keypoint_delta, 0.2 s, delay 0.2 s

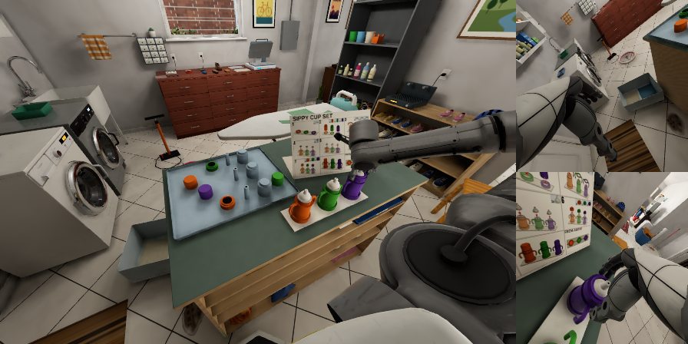R 405 451 523, 1 100 -1, 89 -1 46, 72, tips 12 8 134, 26 96 136, 7 96 135, -11 44 67. L -636 326 9, 0 100 0, 46 0 -89, 104, tips 9 10 133, 25 -112 135, 6 -113 135, -11 -113 131. Base. Head -27 40. Camera 577, 0 64 76, 100 0 0

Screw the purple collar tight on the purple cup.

R502480500541500475456501529t501508500i500493500m500493500r500500504 L500500499500500501500500501 B500500500
